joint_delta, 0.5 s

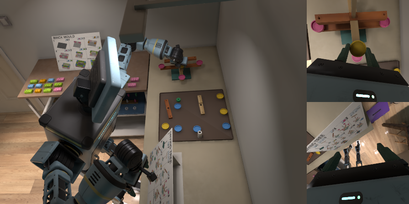R joints 143 42 -87 104 -63 106 -114, 431 -199 403, 0 0 -100, 0 -100 0, 110. L joints 83 109 -72 105 -114 80 99, 275 726 181, -6 50 -86, 100 10 -2, 47. Torso joints 429. Base. Camera 727 -471 1274, -35 56 -75, 91 39 -12

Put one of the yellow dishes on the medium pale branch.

L511489466494488486509492
